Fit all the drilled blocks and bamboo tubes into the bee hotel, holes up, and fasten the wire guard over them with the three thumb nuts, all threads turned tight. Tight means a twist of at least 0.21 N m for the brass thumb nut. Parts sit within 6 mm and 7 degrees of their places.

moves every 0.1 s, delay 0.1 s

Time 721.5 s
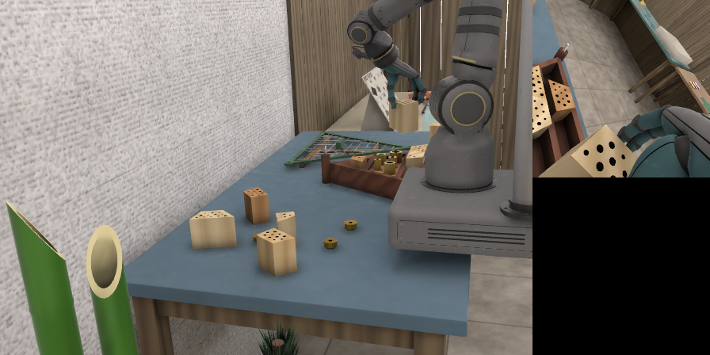C517 R586559594499600499599501513041t512513604i520567605m505567605e607485531

R555550512500542498500
R535562508501529499500
R517561505502515499500
R508554502
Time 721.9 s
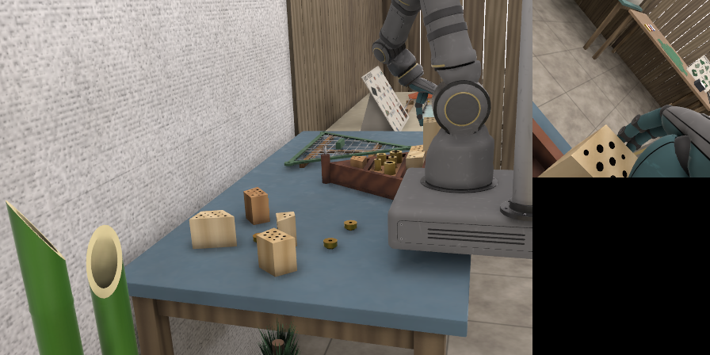C517 R602575598499600498595500470041t513513604i520567605m505567605e583485536

R503536501
hold
R500507500
hold
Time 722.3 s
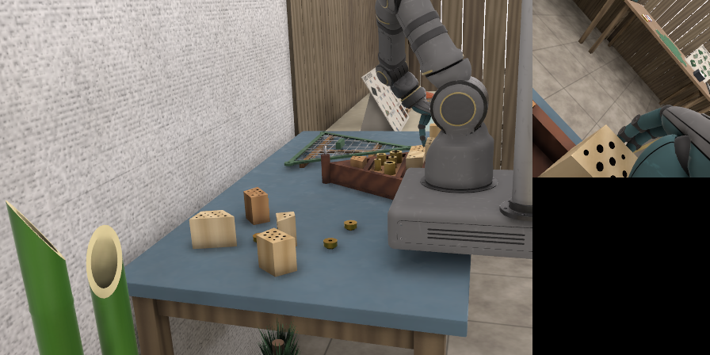C517 R603586598500600500594500466041t513513604i520567605m505567605e570491543

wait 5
R499499500
hold
hold
R499500499
R498500498500501500500
R498500497
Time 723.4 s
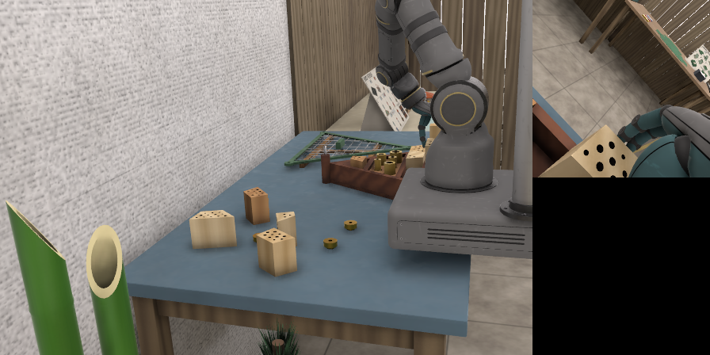C517 R603587598500600500594500466041t513513604i520567605m505567605e569491543

R497500496501502500500
R498501497
R498503498
R499505499
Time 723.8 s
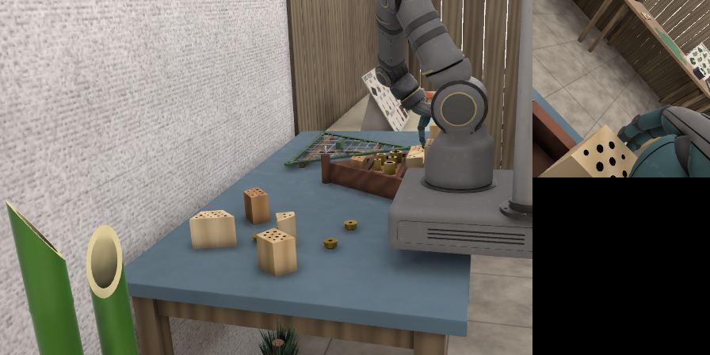C517 R603587597500600500594500465041t513513604i520567605m505567605e570491542

R499507500
R500507500
R500507500
R500507500
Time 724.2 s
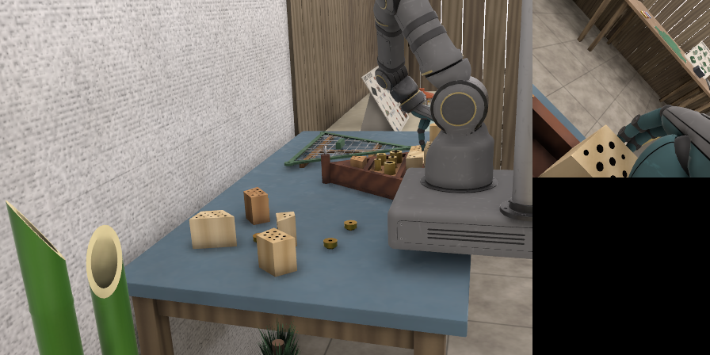C517 R602589596500600501594500465041t513513604i520567605m505567605e568491543

R499507500
R499507501
R499507501
R500507500
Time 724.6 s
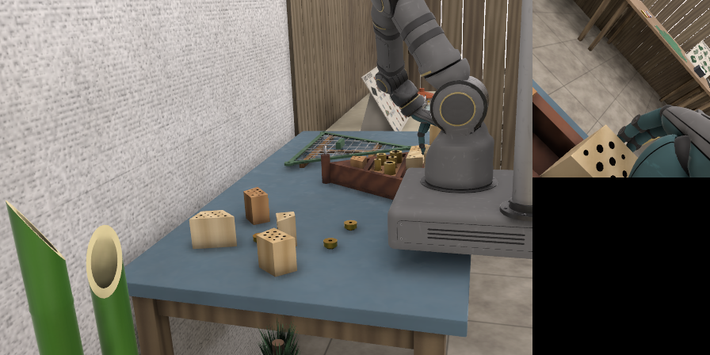C517 R602591596500600501594500465041t512513604i520567605m505567605e567493544

R500507500
R500507500
R499507500
R499507500
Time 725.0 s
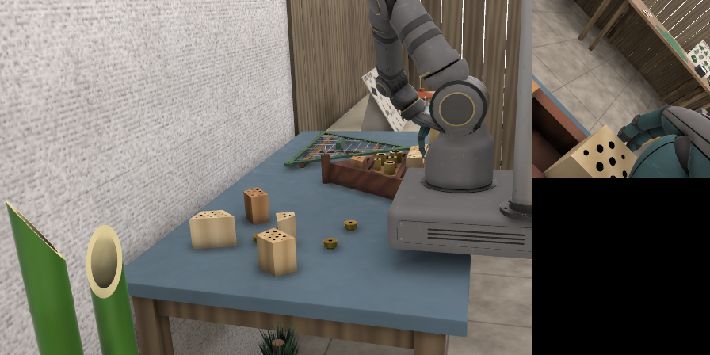C517 R603594596500600501594500465041t513513604i520567605m505567605e565494546

R499507500
R500507501
R500507501
R500507501
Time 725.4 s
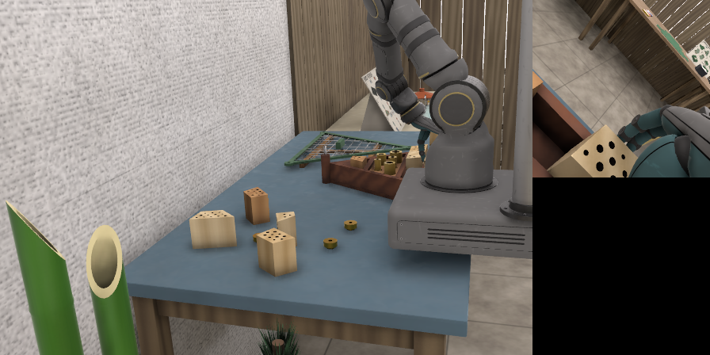C517 R602596596500600501594500465041t512513604i520567605m505567605e564495547

R499507500
R499507500
R499507500
R499507500
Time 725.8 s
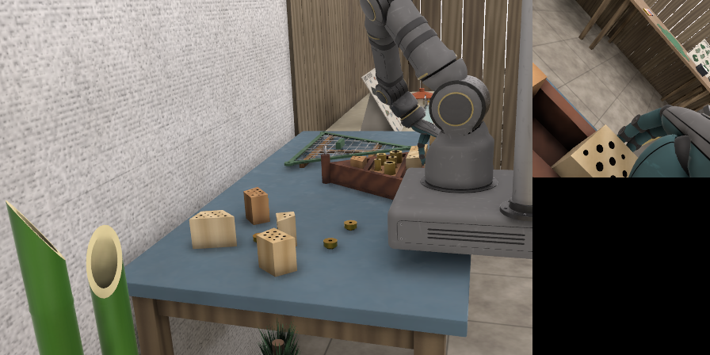C517 R602598596500600501594500465041t512513604i520567605m505567605e563496549

R499507501
R499507501
R499507501
R499506500
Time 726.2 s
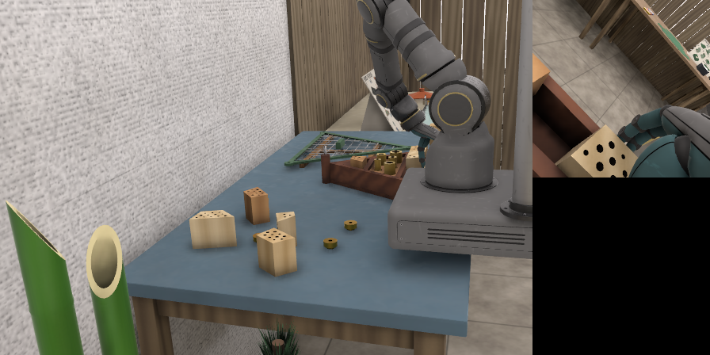C517 R602601596500600501594500465041t512513604i520567605m505567605e561498550

hold
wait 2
R500499500t501518497i499490499m499491499
R499498500t500507500i500496500m500497500
R499497500t500499500i500501500m500501500
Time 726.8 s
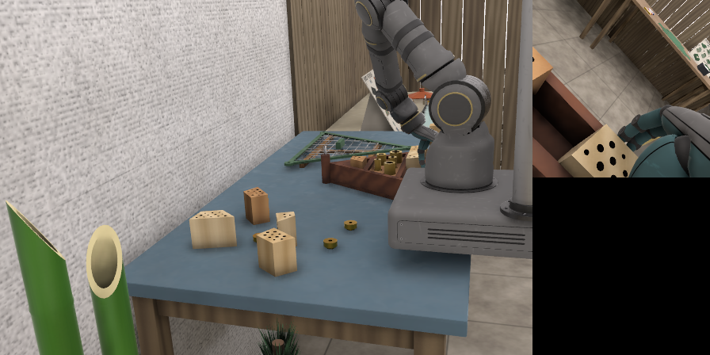C517 R602602596500600501594500465041t512513604i520567605m505567605e561498551

R499495500t500499500i500501500
R499486500500499500500t500498500i500502500m500502500
R496476501500495500500t500499500m500501500
R479471506500481500500t500497500i500503500m500503500
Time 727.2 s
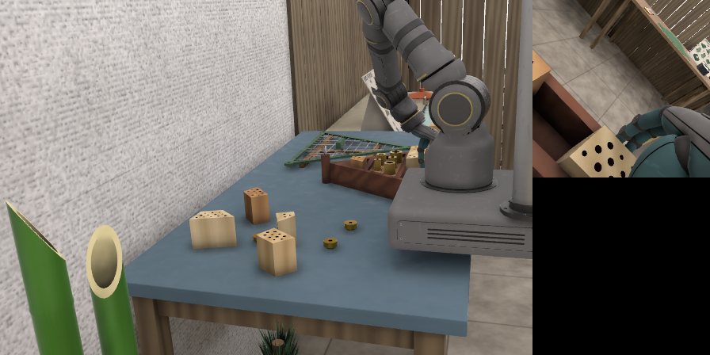C517 R602600596500600501594500465046t512511605i520569606m505570606e562497550

R459472511500465500500t500494500i500506500m500506500e518479467
R439479516500452500500i500504500m500504500e515483467
R427487518500444500500i500502500m500501500e511488472
R422494518500441500500e506493478
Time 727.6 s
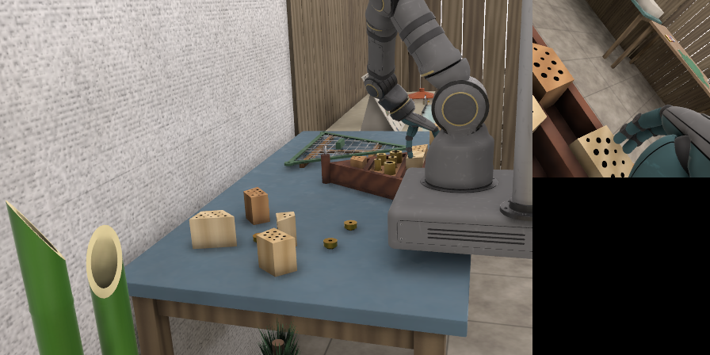C517 R593592599499600501600501492055t512506605i521574606m505574606e567491541

R421498516500440500500
R422499513500440500500
R423500510500440500500
R424500507500440500500
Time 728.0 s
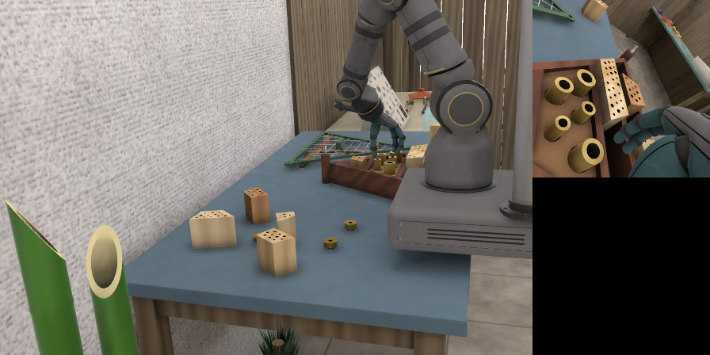C517 R567591605500600500581500559056t512505605i521574606m505574606e568490534

R426500504500440500500
R429500500500440501500
R431500496500440501500
R435500491500440501500
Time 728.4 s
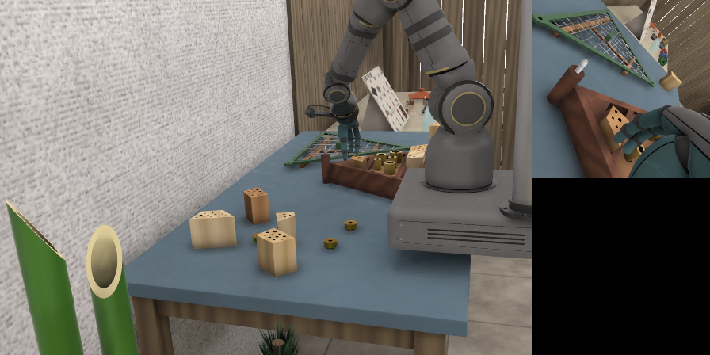C517 R547591606500600500538500593056t512505605i521574606m505574606e568489532

R437500487500440501500i499499500
R443500484500442501500
R447500482500445501500
R454499482500451501500
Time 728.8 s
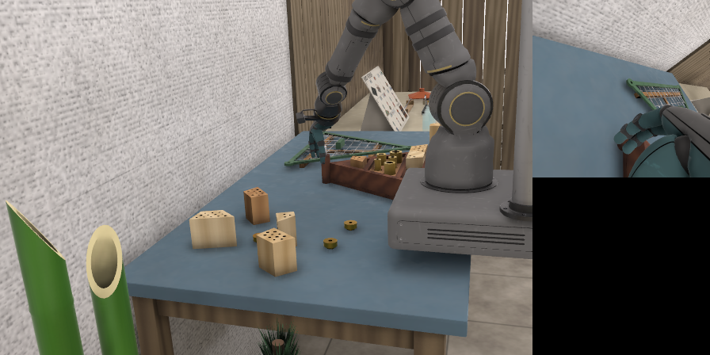C517 R527591602501600499476501597056t512505605i520574606m505574606e569489533

R461499483500457501500
R466498484500462501500
R469499483500464501500
R468499479500462501500e527511547
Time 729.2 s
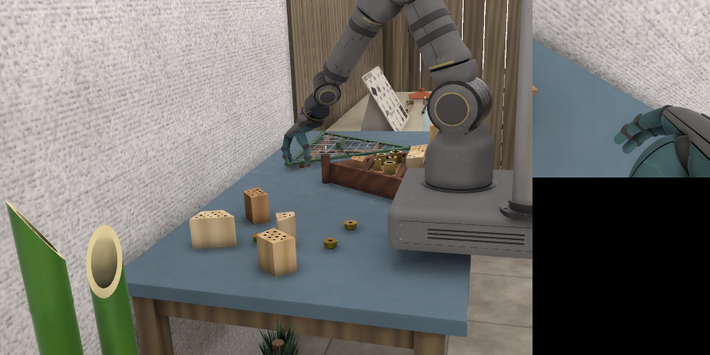C517 R514591596502600499432501574056t512505605i520574606m505574606e574489542

R466499476499458501500e529518555
R462498471499453502500e530529564
R458498467499448502500e528543572
R456498463499445503500e521558574
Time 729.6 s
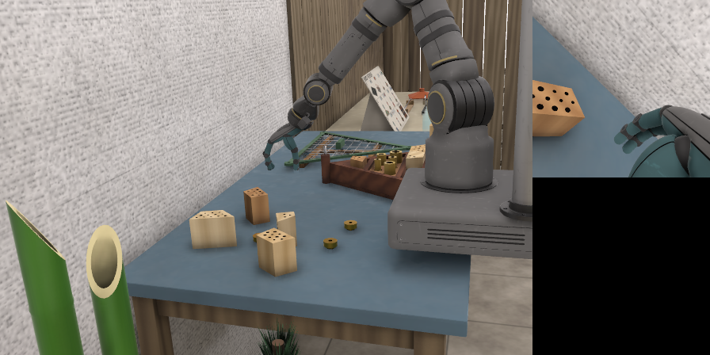C517 R504592589503600500408502539056t512505605i520574606m505574606e582493557

R456501462499443503500
R464508467499451502500
R475518477499465502500
R487521487499479501500
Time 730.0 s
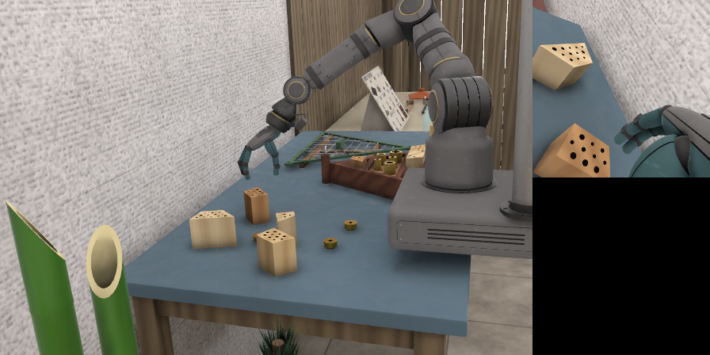C517 R491592577501600501402501481056t512505605i520574606m505574606e586511578

R494517494
hold
hold
hold
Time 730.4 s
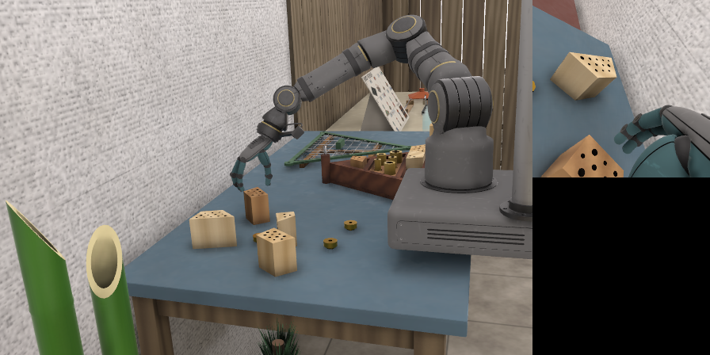C517 R487598574500600500407500464056t512505605i520574606m505574606e583520583

R500500500
hold
R500503500
R500508500
R500514500
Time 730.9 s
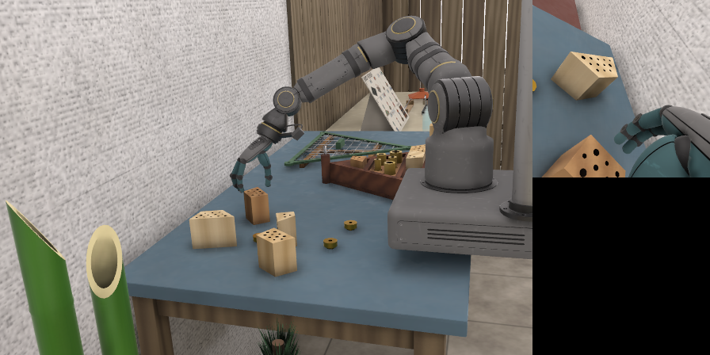C517 R487598574500600500407500464056t512505605i520574606m505574606e583520583

R500518500
R500517500
hold
hold
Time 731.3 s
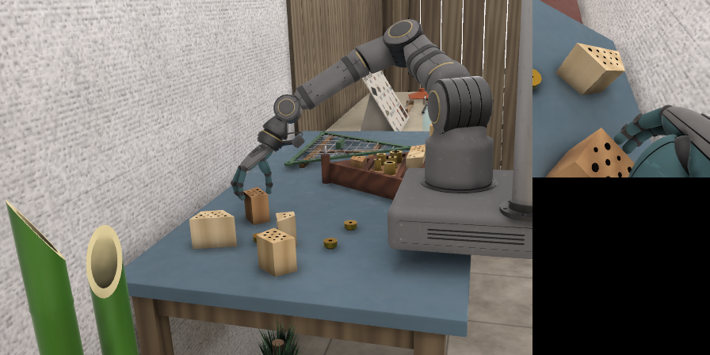C517 R487603574500600500407500464056t512505605i520574606m505574606e581522584

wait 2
R500500500
hold
Rt500504500i500496500m500495500
hold
Rm500495500
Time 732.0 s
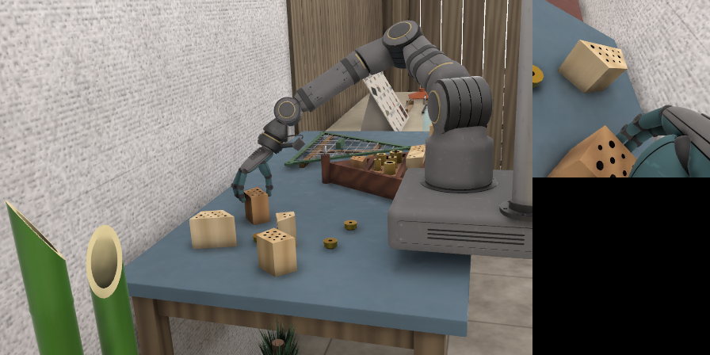C517 R488604574500600500407500464053t512506605i520572606m505571606e581523584

Rt500504500i500496500m500495500
Ri500496500m500494500
Rt500504500i500496500m500494500
Rt500504500i500495500m500499500
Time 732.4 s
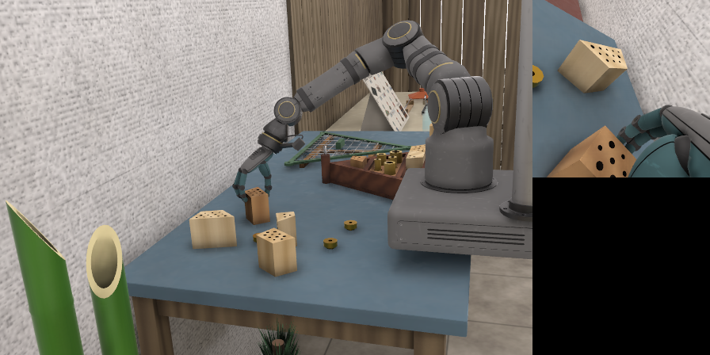C517 R487604574500600500407500464043t513510605i520567606m505565606e581523584

Rt500500499i500495500
Rt500499500i500494500
Rt500504500i500498500m500496499
Rt501514499i500495499m500492498
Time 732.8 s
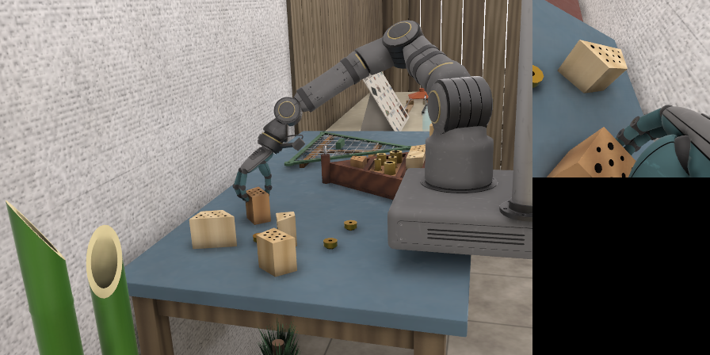C517 R487604574500600500407500464042t512509604i520563606m505565606e581523584

Rt502523496i499492498m500489497
Rt502524495i499490498m500490497e498496498
Rt502524495i499488498m500488497e493488493
Re488480487
Ri499488497m499487496e485477483
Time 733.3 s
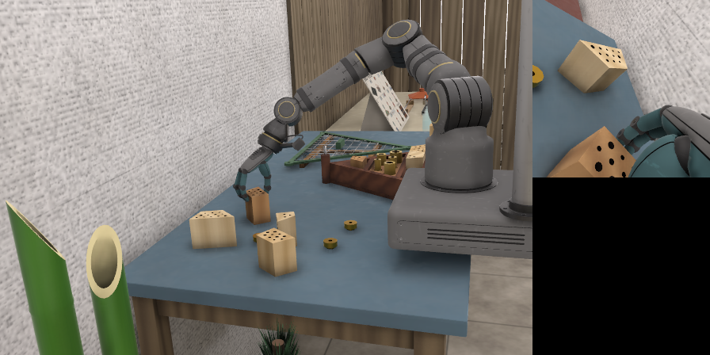C517 R487604574500600500407500464037t513513605i520563606m506563605e581522583

Re484477481
Re484479481
Re484480481
Re484482481
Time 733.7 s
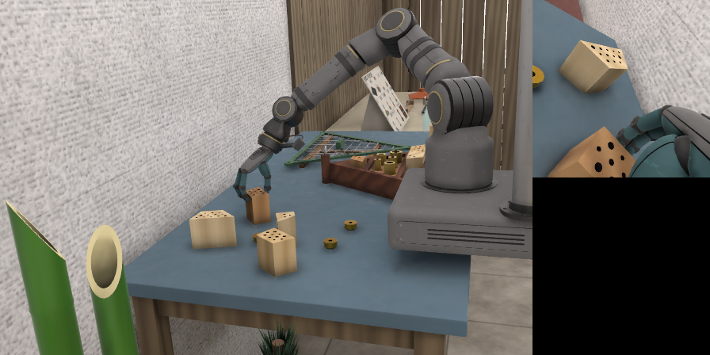C517 R488604574500600500407500464037t513512605i520562605m505562605e575513577

Re484483480
R500494501e487483480
R500483501
R500466501
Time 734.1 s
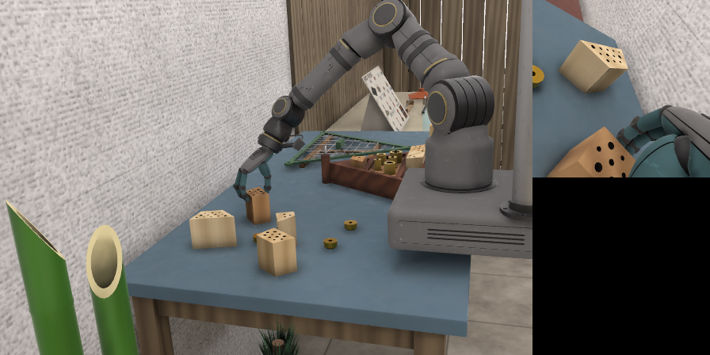C517 R488604574500600500407500464037t513512605i520562605m505562605e571509572

R500445500
R507432503500503500500
R521428508499507500500
R540436516499511499500
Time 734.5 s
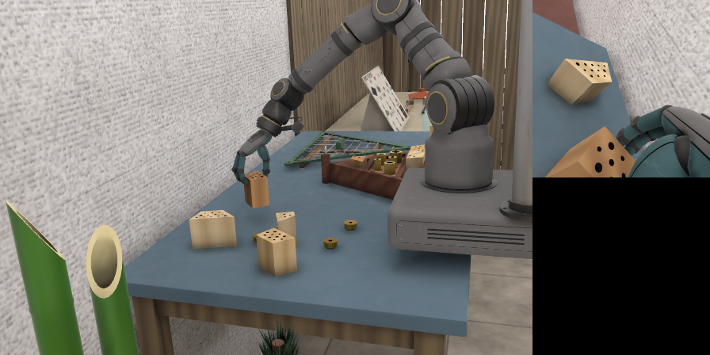C517 R488591574500600500407500464037t513512605i520562605m505562605e573501565

R557450523499514499500
R569465528500515499500
R576478530500515499500
R580487531500515499500
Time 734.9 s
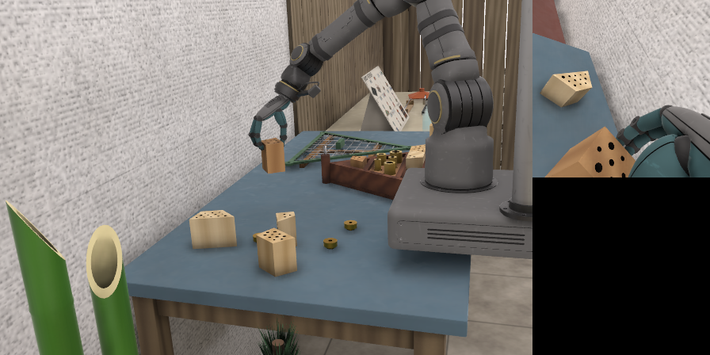C517 R502573580500600500403500476037t513512605i520562605m505562605e585490553

R582493531500515500500
R583496531500515500500
R584498530500515500500
R584499529499515499500
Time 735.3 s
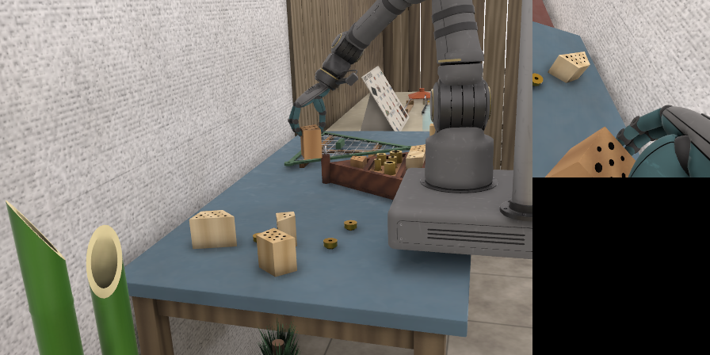C517 R526570589500600500400500492037t513512605i520562605m505562605e591485538

R584499528499515499500
R585500527499516499500
R585501526500516499500
R585503524500516499500
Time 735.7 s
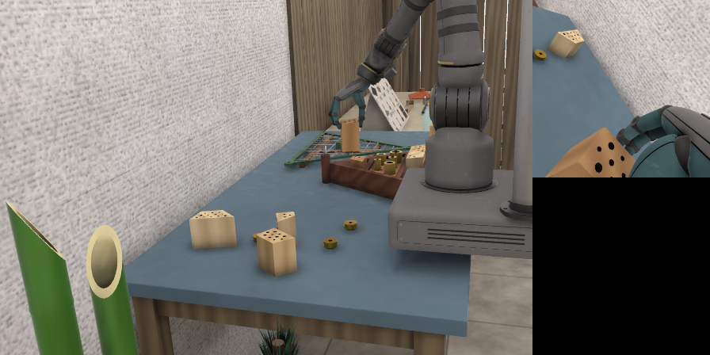C517 R555569599500600500401500510037t513512605i520562605m505562605e593484533

R585506524500515499500
R580515522500514499500
R571529519500513499500
R554540514500511499500
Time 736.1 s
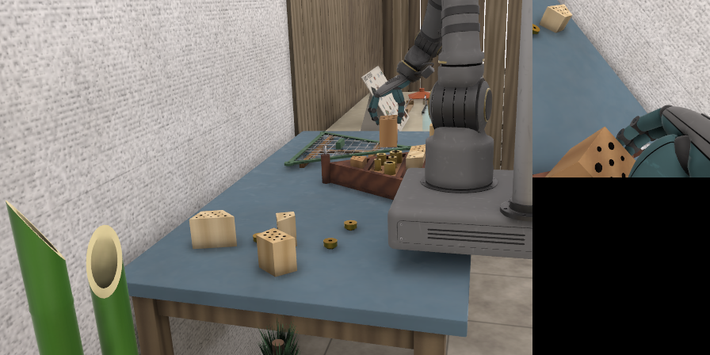C517 R577571605500600500403500524037t513512605i520562605m505562605e596484535

R533544508
R515538503
R504525500
hold
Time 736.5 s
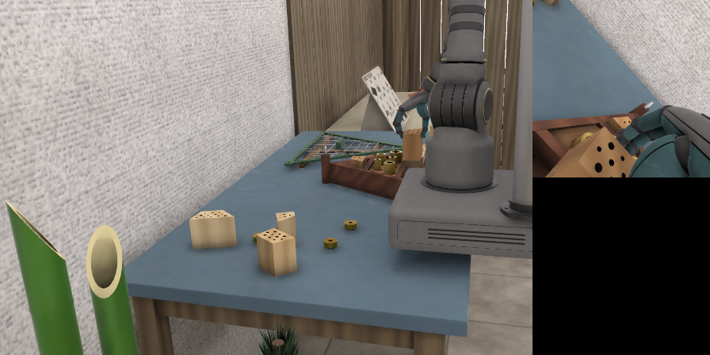C517 R591583609500600500406500533037t513512605i520562605m505562605e604487544

hold
hold
hold
R499499501t500524495i499489498m500488497
R499500503
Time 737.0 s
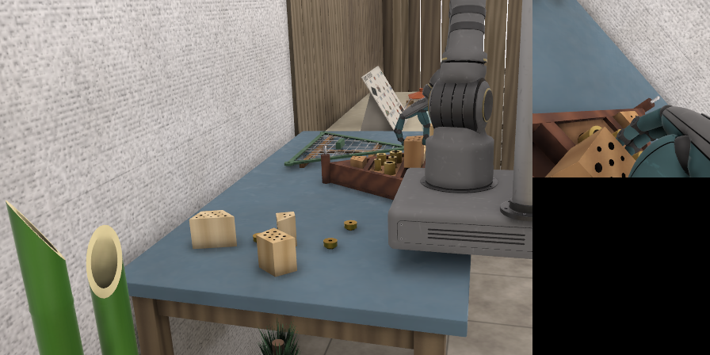C517 R591586608500600500406500533037t513512605i520562605m505562605e605488545

R498502504501500500500
R498504504502500499500
R498505503
R498506502
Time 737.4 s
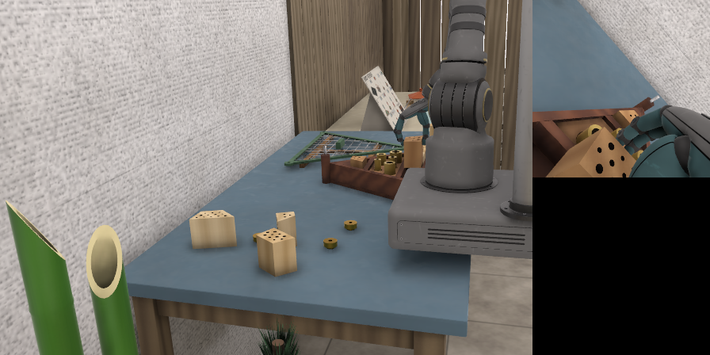C517 R591587609501600501406500533037t512512605i520562605m506563606e605488546

R499507501500500500500t503524495
R499507501
R500507500
R499507500
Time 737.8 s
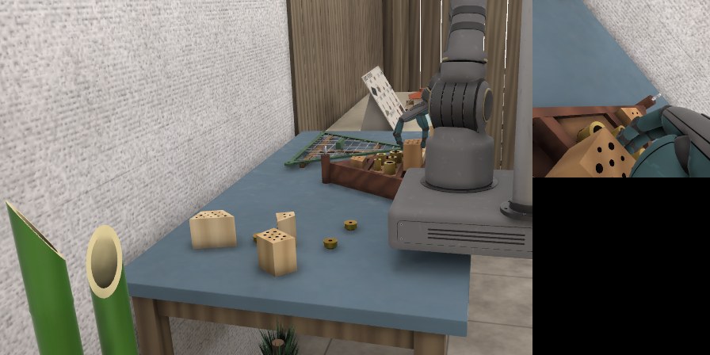C517 R591589610501600501406501533037t512512605i520562605m506562606e606488547

R499507500
R499507500
R499507500e507503503
R500507500
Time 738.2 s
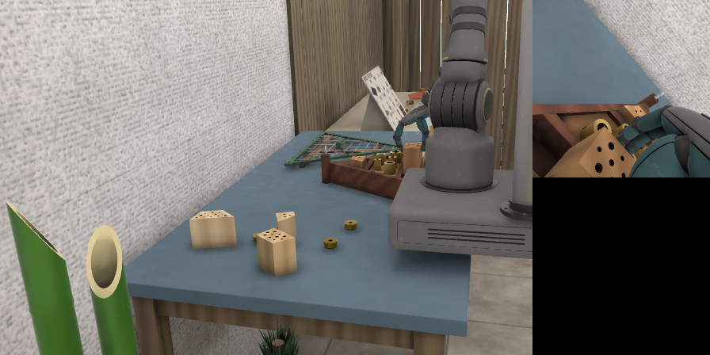C517 R591591610501600501406500533037t513512605i520562605m506562606e607489549

R500507500
R500507500
R499507500
R499507500
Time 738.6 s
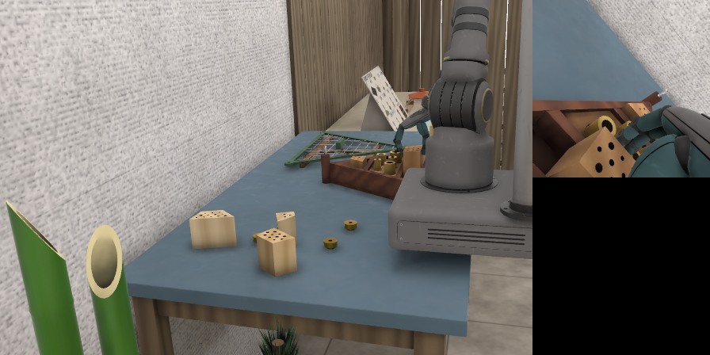C517 R591594610501600501406500533037t513512605i520562605m506562606e609490550

R499507500
R499507500
R499507500
R499507500
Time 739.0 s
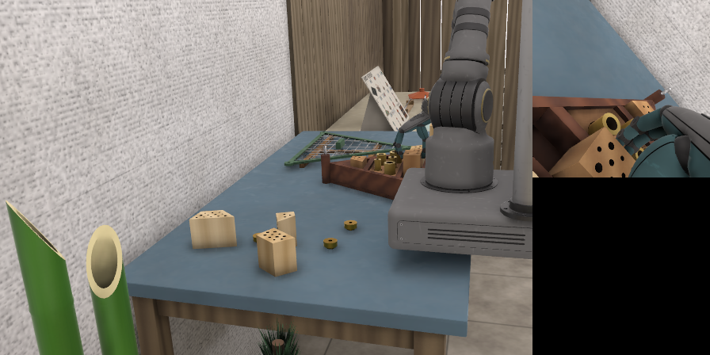C517 R591596610501600501406500533037t513512605i520562605m506562606e610491551

R499507500
R500507500
R500507500
R500507501
